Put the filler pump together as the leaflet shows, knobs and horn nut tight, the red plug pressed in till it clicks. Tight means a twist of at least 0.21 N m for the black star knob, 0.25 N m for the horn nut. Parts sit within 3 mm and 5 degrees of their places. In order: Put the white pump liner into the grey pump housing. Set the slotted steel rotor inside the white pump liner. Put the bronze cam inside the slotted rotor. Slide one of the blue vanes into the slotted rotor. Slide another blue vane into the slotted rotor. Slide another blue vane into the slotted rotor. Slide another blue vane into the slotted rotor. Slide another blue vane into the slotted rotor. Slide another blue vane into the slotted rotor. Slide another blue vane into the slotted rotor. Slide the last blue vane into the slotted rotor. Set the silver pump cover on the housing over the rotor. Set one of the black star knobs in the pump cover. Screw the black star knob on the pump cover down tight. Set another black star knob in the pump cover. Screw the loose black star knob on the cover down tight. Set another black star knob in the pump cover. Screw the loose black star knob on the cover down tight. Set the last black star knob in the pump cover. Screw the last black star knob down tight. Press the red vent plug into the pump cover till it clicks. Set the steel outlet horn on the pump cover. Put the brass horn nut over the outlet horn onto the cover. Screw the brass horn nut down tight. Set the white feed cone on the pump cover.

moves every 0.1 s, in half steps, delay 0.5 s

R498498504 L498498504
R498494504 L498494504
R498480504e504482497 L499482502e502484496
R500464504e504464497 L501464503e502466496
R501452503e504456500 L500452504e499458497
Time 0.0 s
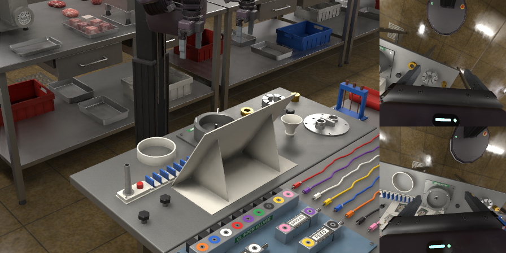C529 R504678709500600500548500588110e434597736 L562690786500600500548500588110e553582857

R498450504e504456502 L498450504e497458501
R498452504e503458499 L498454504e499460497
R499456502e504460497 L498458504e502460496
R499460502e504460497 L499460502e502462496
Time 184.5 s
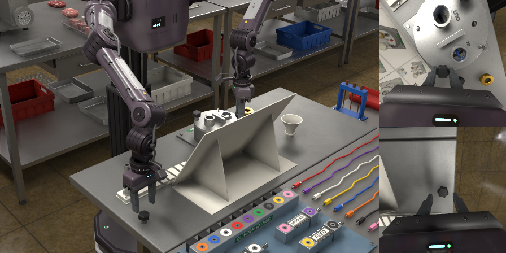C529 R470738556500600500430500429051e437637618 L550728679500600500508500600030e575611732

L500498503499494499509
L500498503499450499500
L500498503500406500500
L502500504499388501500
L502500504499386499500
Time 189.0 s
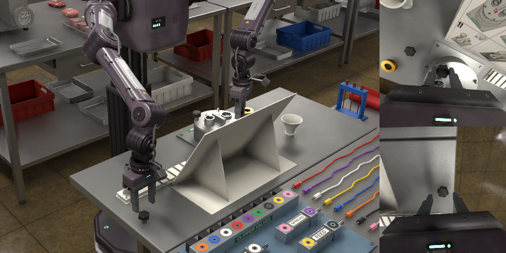C529 R470738556500600500430500429051e437637618 L550728679500600500445500417031e577616734

L500500503500616500500e500504497
L500500503500616500500
L500500503499616499500e497502495
L500500503499614499500e500506497
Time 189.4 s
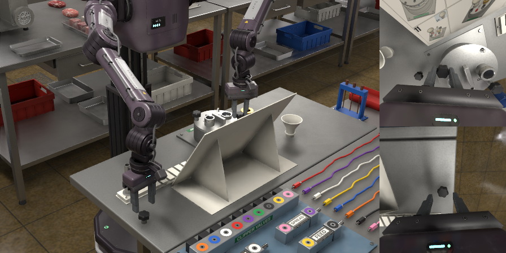C529 R470738556500600500430500429051e437637618 L550728679500600500400500490030e576614733

L500500503499614499500e500504497
L500500503499608499500
L500500503499566499500
L500500503499522499500
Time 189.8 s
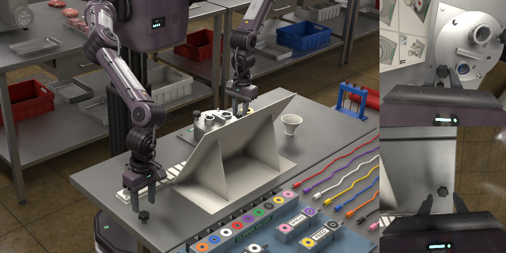C529 R470738556500600500430500429051e437637618 L550728679500600500430500571030e576613733

hold
hold
L500500503499500499510
L500500503499494499509
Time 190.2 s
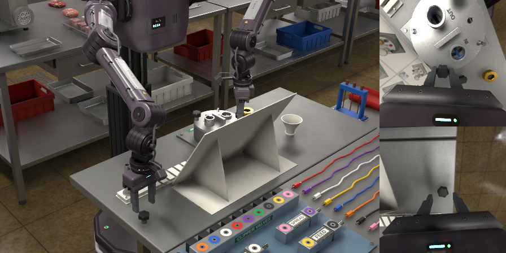C529 R470738556500600500430500429051e437637618 L550728679500600500508500600030e576613733

L500500503499452499500
L500500503499406499500
L500500503499388499500
L500500503499386501500
L500498503499384501500
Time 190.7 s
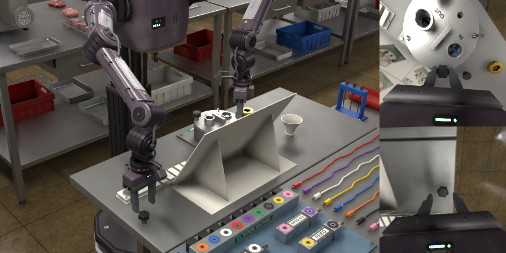C529 R470738556500600500430500429051e437637618 L550728679500600500518500598030e575612732

L500498503500384500500
L500500503500384500500e506528505
L500500503500386500500
L500498503499386499500
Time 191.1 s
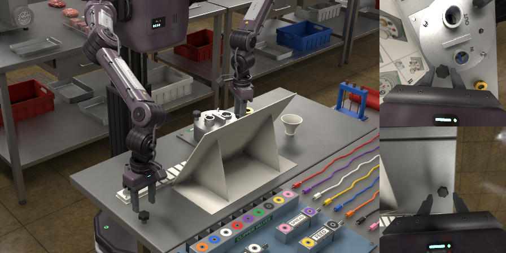C529 R470738556500600500430500429051e437637618 L550728679500600500460500592039e578617734

L500500503500384500500e501522501
L500500503500386500500
L500498503500386500500
L499498504500384500500
